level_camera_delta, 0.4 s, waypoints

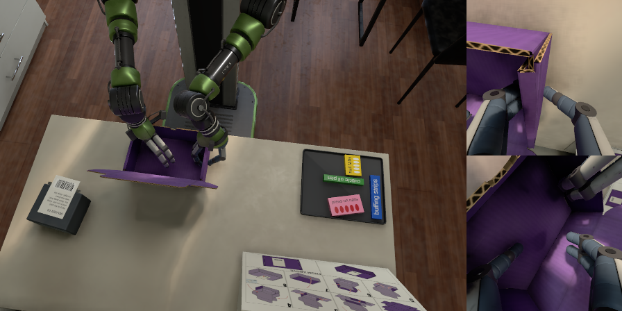R -196 989 412, 44 75 -49, 51 -66 -56, 67, tips 0 -42 145, 12 43 146, -12 42 147. L -57 1009 406, -15 95 -29, 99 12 -12, 4, tips 0 5 142, 12 -16 144, -12 -16 144. Base. Camera 1034, 2 92 39, 100 -2 0

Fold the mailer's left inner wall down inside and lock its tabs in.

R501498500499499498553t500456491i500513500m500514500 L499497499500500504496t500483492i500503499m500510497 B500500500
